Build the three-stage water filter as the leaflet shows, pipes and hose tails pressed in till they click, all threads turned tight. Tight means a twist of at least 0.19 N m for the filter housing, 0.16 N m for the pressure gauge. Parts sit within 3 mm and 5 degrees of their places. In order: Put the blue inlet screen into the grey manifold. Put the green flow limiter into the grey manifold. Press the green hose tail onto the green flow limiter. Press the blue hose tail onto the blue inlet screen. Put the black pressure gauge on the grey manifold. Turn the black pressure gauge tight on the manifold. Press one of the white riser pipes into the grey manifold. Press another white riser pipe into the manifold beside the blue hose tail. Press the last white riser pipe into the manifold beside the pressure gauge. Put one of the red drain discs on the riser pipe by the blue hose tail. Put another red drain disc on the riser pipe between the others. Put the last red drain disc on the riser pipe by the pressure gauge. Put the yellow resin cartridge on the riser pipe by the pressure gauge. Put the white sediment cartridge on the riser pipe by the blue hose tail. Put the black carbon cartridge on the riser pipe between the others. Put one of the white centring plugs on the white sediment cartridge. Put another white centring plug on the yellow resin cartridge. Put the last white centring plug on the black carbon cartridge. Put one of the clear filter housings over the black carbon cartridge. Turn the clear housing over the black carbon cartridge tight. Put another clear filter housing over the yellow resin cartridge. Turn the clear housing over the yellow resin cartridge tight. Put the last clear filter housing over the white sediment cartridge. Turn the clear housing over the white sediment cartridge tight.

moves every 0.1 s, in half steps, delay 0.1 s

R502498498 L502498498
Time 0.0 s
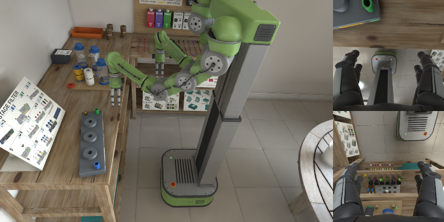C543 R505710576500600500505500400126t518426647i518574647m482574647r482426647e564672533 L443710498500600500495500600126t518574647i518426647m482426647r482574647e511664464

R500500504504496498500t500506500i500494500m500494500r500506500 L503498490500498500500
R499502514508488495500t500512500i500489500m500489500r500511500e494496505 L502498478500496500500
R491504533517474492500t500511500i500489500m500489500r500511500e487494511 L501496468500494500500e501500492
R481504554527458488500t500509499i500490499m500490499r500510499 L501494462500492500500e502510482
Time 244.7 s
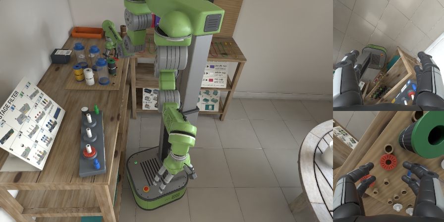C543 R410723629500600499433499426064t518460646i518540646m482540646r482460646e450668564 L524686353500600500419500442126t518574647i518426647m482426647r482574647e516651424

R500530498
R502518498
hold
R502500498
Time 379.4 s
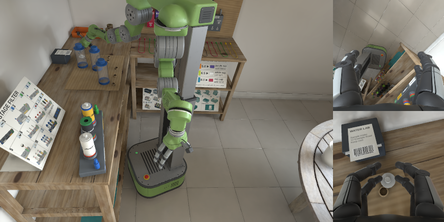C543 R337722656435574514520500598030t518477646i518523647m482523646r482477647e430657594 L523686379500600500419500441126t518574647i518426647m482426647r482574647e515651450

hold
hold
R504496496
hold
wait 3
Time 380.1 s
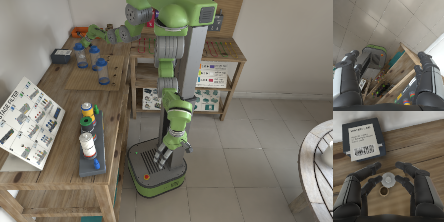C543 R337722656435574514520500598030t518477646i518523647m482523646r482477647e430657593 L523686379500600500419500441126t518574647i518426647m482426647r482574647e515651450

R502508498
R504518498
R504524498
R502528500t500502500i500498500m500498500r500502500
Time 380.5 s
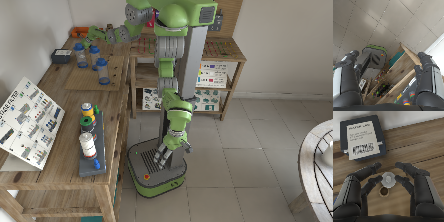C543 R337725655435574513520500598030t518477646i518523647m482523646r482477647e430657594 L523686379500600500419500441126t518574647i518426647m482426647r482574647e515651450

R502522500t500503500i500494499m500495499r500505499
R504512500t500501500i500498500m500498500r500502500
R504504498t500503499i500494498m500495498r500506498
R502500498t500499500i500501500m500501500r500499500
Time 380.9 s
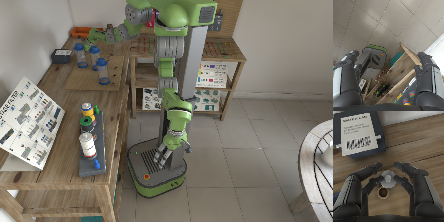C543 R337729656435574513520500598024t518480646i518519646m482519646r482480646e429657595 L523686379500600500419500441126t518574647i518426647m482426647r482574647e515651450

Rm500502501
Rt500501501i500499501m500500501r500500501
Rt500504501i500496501m500497501r500503501
Rm500495500
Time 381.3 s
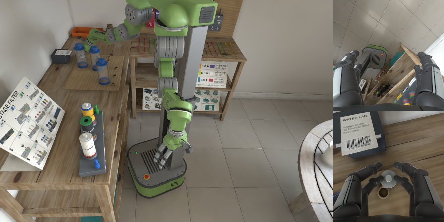C543 R337729655435574514520500598023t518480647i518519647m482520646r482480646e429657595 L523686379500600500419500441126t518574647i518426647m482426647r482574647e515651450

Rt500505500i500495500m500495500r500505500
Rt500506500i500494500m500495500r500505500
Rt500506500i500494500m500495500r500506500
Rt500506500i500494500m500500499r500500499
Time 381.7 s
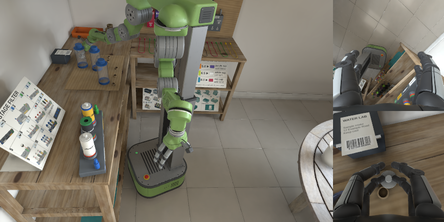C543 R337729656435574514520500598010t518487647i518513647m482516647r482484647e429657595 L523686379500600500419500441126t518574647i518426647m482426647r482574647e515651450

Rt500506499i500494499m500500499r500500499
Rt500506499i500494499
Rt500501499i500497499m500496499r500504499
Rt500504498i500492496m500490497r500511497
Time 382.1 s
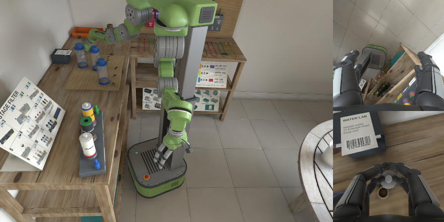C543 R337729656435574514520500598000t518493646i518507647m482516646r482484647e429657595 L523686379500600500419500441126t518574647i518426647m482426647r482574647e515651450

hold
Rt500503498i500495497m500492497r500508497
Rt500502499i500497499m500495498r500505498
hold
Ri500497499
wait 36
R502484500
R502466498
R497442494
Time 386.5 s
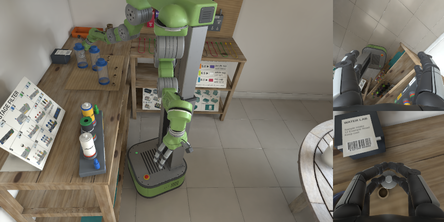C543 R337727656435574514520500598000t518493646i518506646m482515646r482485647e429657595 L523686379500600500419500441126t518574647i518426647m482426647r482574647e515651450

R491424491498498498500e501498490
R476412482495496494500
R463410470495494490500
R451422455493490487500
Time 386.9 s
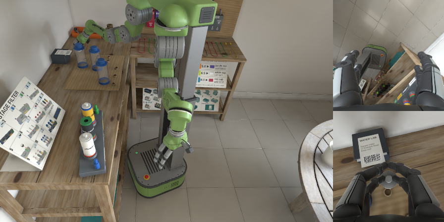C543 R333711653436576511518501598000t518493646i518506646m482515646r482485647e429656593 L524686379500600500419500441126t518574647i518426647m482426647r482574647e515651449

R443438440492486483500
R444454423492484483500
R449464413490484485500
R460474408491484487500
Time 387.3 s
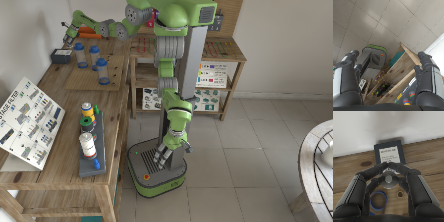C543 R320699636446584499507505600000t518493646i518506646m482515646r482485647e416642591 L523686379500600500419500441126t518574647i518426647m482426647r482574647e515651450

R472478402493484489500
R483484397493486491500
R489486397493486493500
R497490396495486494500
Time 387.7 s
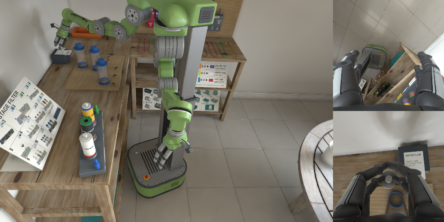C543 R315696616453588491498509600000t518493646i518506646m482515646r482485647e412640585 L523686379500600500419500441126t518574647i518426647m482426647r482574647e515651449

R501490395496486496500
R507492397496486496500
R509490394496486496500
R513492394496486496500e512522457
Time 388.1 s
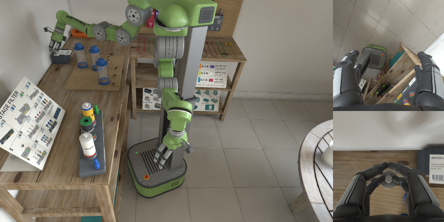C543 R316694590457589483487512598000t518493646i518506646m482515646r482485647e415643573 L523686379500600500419500441126t518574647i518426647m482426647r482574647e515651450

R515492396496488498500
R519492397496488498500
R521492397496488498500
R523492397496488500500
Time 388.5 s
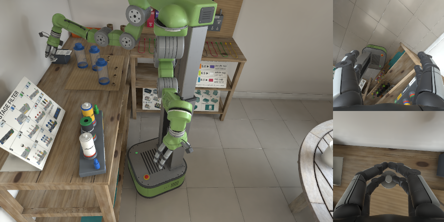C543 R319692570460589479480514597000t518493646i518506646m482515646r482485647e418647565 L523686379500600500419500441126t518574647i518426647m482426647r482574647e515651450

R526492399498488500500
R530492400498488500500
R532492400498488500500
R534492400498488500500
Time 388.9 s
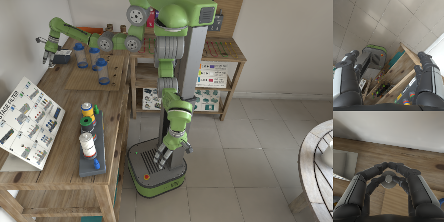C543 R326691545462589474470515594000t518493646i518506646m482515646r482485647e425651554 L524686379500600500419500441126t518574647i518426647m482426647r482574647e515651450

R536492400498488500500
R538492401498488500500
R540490405500488502500e527516469
R544490407500488502500
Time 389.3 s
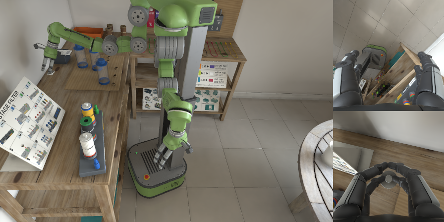C543 R333689526463588471463515592000t518493646i518506646m482515646r482485647e430652549 L524686379500600500419500441126t518574647i518426647m482426647r482574647e515651450

R547490409498490502500
R551490408498490502500
R553488410500488504500
R557490414500488504500
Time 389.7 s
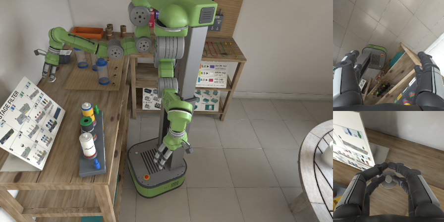C543 R345687503463587468455513588000t518493646i518506646m482515646r482485647e439656541 L524686378500600500419500441126t518574647i518426647m482426647r482574647e515651450

R559490415498490504500
R562490417498490504500
R564490419500488504500
R568490420499488506500
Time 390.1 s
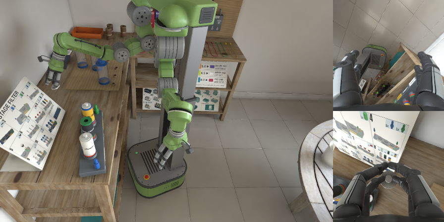C543 R358685484462586466447511584000t518493646i518506646m482515646r482485647e447657537 L524686378500600500419500441126t518574647i518426647m482426647r482574647e515651450

R570490424499490506500e533514490
R573490426499490506500
R573492426499488508500
R573492428497488508500
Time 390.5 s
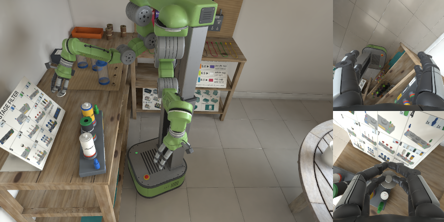C543 R372683469460584463441508581000t518493646i518506646m482515646r482485647e453659536 L524686378500600500419500441126t518574647i518426647m482426647r482574647e515651450

R575492430497488508500
R577494430497488508500
R577494432497488508500
R579496433497488508500
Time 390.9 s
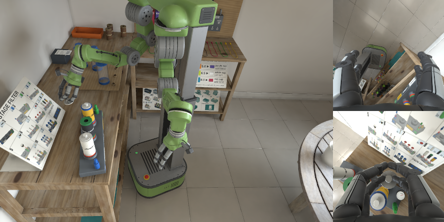C543 R389682453458580458434505575000t518493646i518506646m482515646r482485647e460660535 L524686378500600500419500441126t518574647i518426647m482426647r482574647e515651450

R579496433497488508500
R574500438497490508500
R569504444497490508500
R558508456497492508500
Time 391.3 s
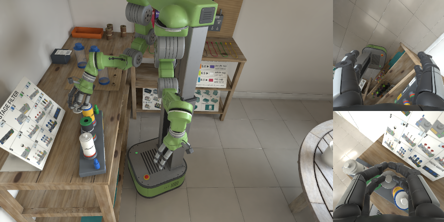C543 R407682437456576453428501569000t518493646i518506646m482515646r482485647e465662532 L524686378500600500419500441126t518574647i518426647m482426647r482574647e515651450

R543508467497494506500
R528510481
R515512492
R506508499498498500500
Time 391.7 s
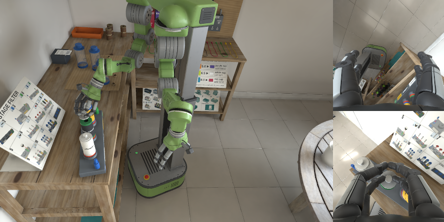C543 R414684431455575451426500567000t518493646i518506646m482515646r482485647e466662531 L524686378500600500419500441126t518574647i518426647m482426647r482574647e515651450

R500506504
R500504504
R500504502
hold
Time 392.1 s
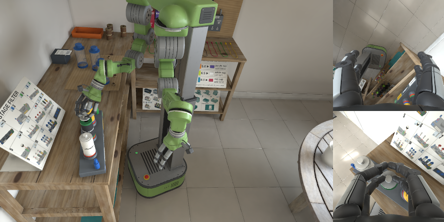C543 R414685431455574450425500566000t518493646i518506646m482515646r482485647e466663532 L524686378500600500419500441126t518574647i518426647m482426647r482574647e515651450

R500502504
hold
hold
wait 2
R500500502
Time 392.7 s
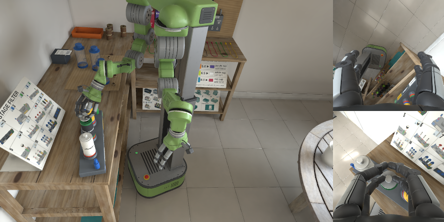C543 R414686431455574450425500566000t518493646i518506646m482515646r482485647e466663532 L524686378500600500419500441126t518574647i518426647m482426647r482574647e515651450

hold
hold
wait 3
R501500506
R501500508
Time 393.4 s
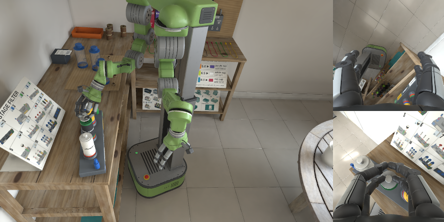C543 R414686431455574450425500566000t518493646i518506646m482515646r482485647e466663532 L524686378500600500419500441126t518574647i518426647m482426647r482574647e515651450

hold
R500498504
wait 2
R500502502
R500508504
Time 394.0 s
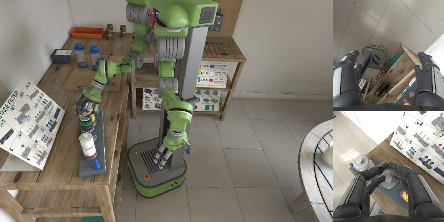C543 R414686432455574450425500566000t518493646i518506646m482515646r482485647e467664532 L524686378500600500419500441126t518574647i518426647m482426647r482574647e515651450

R500510504
R500508504
R502508502500500500500
R502512502
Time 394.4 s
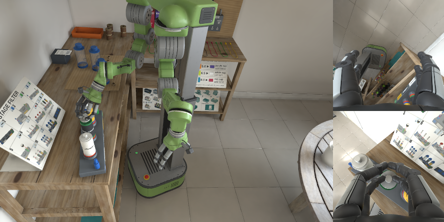C543 R414688432455574450425500566000t518493646i518506646m482515646r482485647e467664533 L524686378500600500419500441126t518574647i518426647m482426647r482574647e515651450

R500512502
R500508504
hold
hold
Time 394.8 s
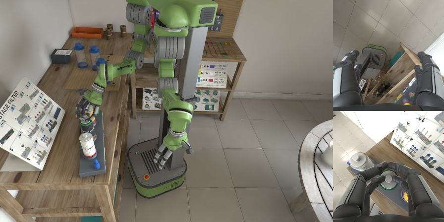C543 R414691432455574450425500566000t518493646i518506646m482515646r482485647e467665533 L524686378500600500419500441126t518574647i518426647m482426647r482574647e515651450

hold
Rt500501500i500498499
Rt500496500i500503500m500498499r500502499
Rt500490501i500510501m500503500r500497500
Rt500488500i500513500m500505500r500495500
Rr500495500
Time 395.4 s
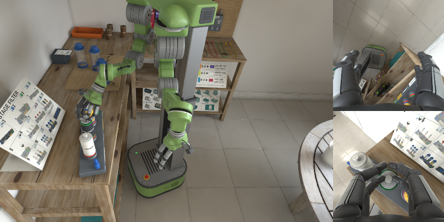C543 R414691432455574450425500566004t518489646i518509646m482516646r482484647e467665533 L524686378500600500419500441126t518574647i518426647m482426647r482574647e515651450

Rt500496500i500507500r500497500
hold
hold
hold
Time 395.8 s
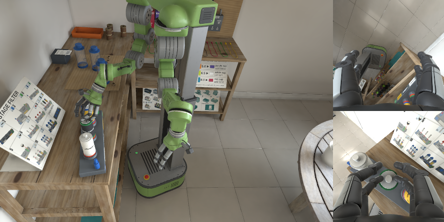C543 R414691432455574450425500566024t518480647i518520646m482520646r482480647e467665533 L524686378500600500419500441126t518574647i518426647m482426647r482574647e515651450

hold
R500486502t500495500i500505500m500505500r500495500
R499474506t500490500i500510500m500510500r500490500
R490464517504500498500t500486500i500514500m500514500r500486500
R479462532505500493500
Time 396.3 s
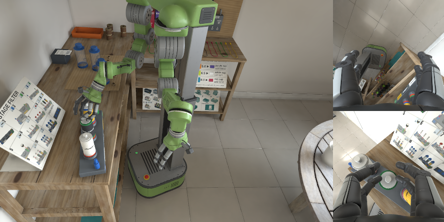C543 R413687433456575450425500566038t518473647i518526646m482526646r482474647e467664533 L524686378500600500419500441126t518574647i518426647m482426647r482574647e515651450

R461472554509498487500
R444488576514496484500e481490508
R437500587516496484500
R437506587516496484500
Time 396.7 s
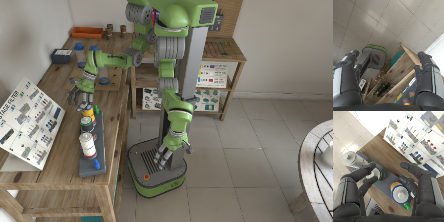C543 R402683448465583457424501565054t518465647i518535646m482535646r482465647e463660535 L524686378500600500419500441126t518574647i518426647m482426647r482574647e515651450

R437512587516494484500
R437512587517494486500
R439510587517494488500
R439508587517492488500
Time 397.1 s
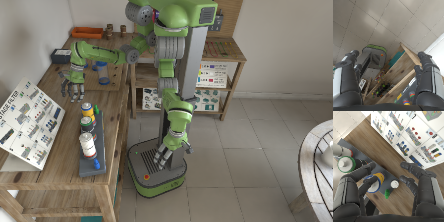C543 R390686464475590465421502562054t518465647i518535646m482535646r482465647e458658535 L524686378500600500419500441126t518574647i518426647m482426647r482574647e515651450

R441506587517492490500
R441506589517490492500
R443506590517490494500
R445502592517490494500e458490504
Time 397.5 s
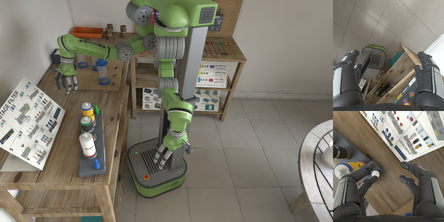C543 R376688483484595475417501556054t518465647i518535646m482535646r482465647e450654536 L524686378500600500419500441126t518574647i518426647m482426647r482574647e515651450

R450500594515490494500
R452500596515490494500
R458502597514492495500
R462500599514492497500
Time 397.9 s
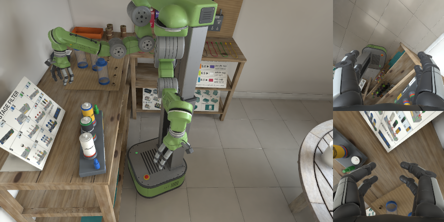C543 R365688504490598485413499549054t518465647i518535646m482535646r482465647e441651538 L524686378500600500419500441126t518574647i518426647m482426647r482574647e515651450

R469498602512492497500
R475498603510494495500
R481498603510496495500e477498527
R485496604510498497500e481502528
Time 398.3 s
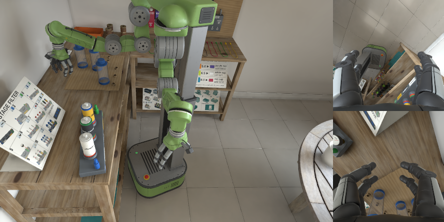C543 R358688526495600492410499544054t518465647i518535646m482535646r482465647e435648543 L524686378500600500419500441126t518574647i518426647m482426647r482574647e515651450

R489496606508500497500
R493496605506500497500
R495496605506498497500
R497494605506498497500
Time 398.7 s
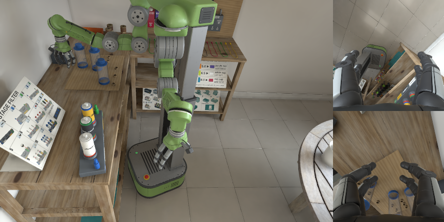C543 R355688552498600497410500543054t518465647i518535646m482535646r482465647e430647551 L524686379500600500419500441126t518574647i518426647m482426647r482574647e515651450

R497492607
R499492607504500500500
R497490607504498500500
R497488605
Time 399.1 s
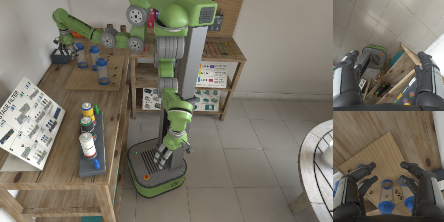C543 R354686576499600499409500542054t518465647i518535646m482535646r482465647e427645560 L524686379500600500419500441126t518574647i518426647m482426647r482574647e515651450

R495488605502498500500
R495488605502498500500
R495488605502496500500
R495490603
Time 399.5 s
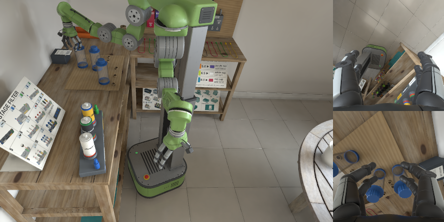C543 R352684599501600499408501540054t518465647i518535646m482535646r482465647e421641571 L523686379500600500419500441126t518574647i518426647m482426647r482574647e515651450

R494490597502496502500
R496492591
R496494575502498502500e482494540
R498498555502498502500
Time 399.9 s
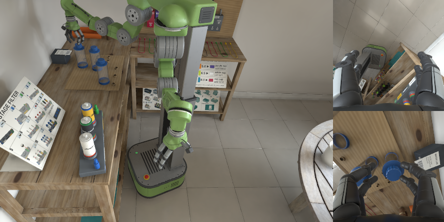C543 R351683619501600499407501538054t518465647i518535646m482535646r482465647e416637582 L523686379500600500419500441126t518574647i518426647m482426647r482574647e515651450

R497502532
R500504516502498502500
R503502506
hold
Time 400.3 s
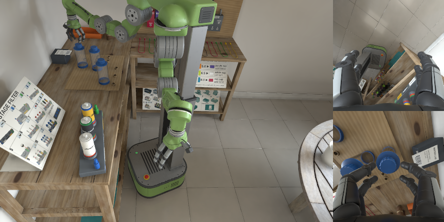C543 R350684624500600500407500537054t518465647i518535646m482535646r482465647e415636585 L523686379500600500419500441126t518574647i518426647m482426647r482574647e515651450

R502498500
hold
R502500500
hold
hold
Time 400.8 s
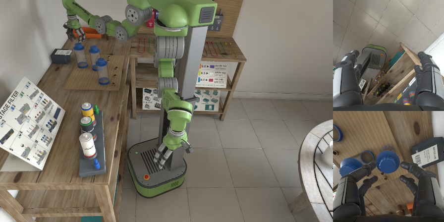C543 R350684624500600500407500537054t518465647i518535646m482535646r482465647e415637585 L523686379500600500419500441126t518574647i518426647m482426647r482574647e515651450

hold
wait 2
R504496496
R506496495
hold
